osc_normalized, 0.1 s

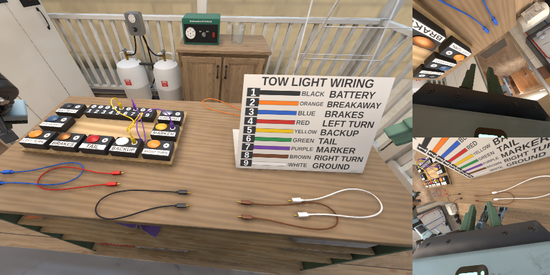R 424 -342 1119, 10 58 -81, 3 -82 -58, 26. L 453 610 1032, 9 69 -72, -65 59 48, 26. Base. Head 5 47. Camera 177 7 1346, 68 6 -73, 8 -100 0

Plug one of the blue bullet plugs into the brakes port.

[0.000, 0.000, 0.000, 0.000, 0.000, 0.000, 0.54, -0.075, 0.065, -0.053, -0.006, -0.129, 0.198, 0.53, 0.000, 0.000, 0.000, 0.000, 0.000]
